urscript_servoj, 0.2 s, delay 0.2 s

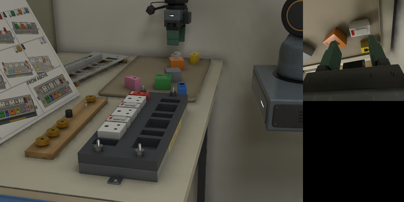R joints 38 28 104 1 48 -23, 417 -274 89, 0 1 -100, -26 -97 -1, 56. Torso joints 475. Base. Camera 345 1098 381, 11 -93 -35, -99 -11 -1
servoj([0.6579, 0.4926, 1.8205, 0.0121, 0.8402, -0.4076])
rq_move(104)
set_torso([0.475])
set_base([0.000, 0.000, 0.0000])

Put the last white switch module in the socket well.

servoj([0.6845, 0.5631, 1.7985, 0.0051, 0.7896, -0.4354])
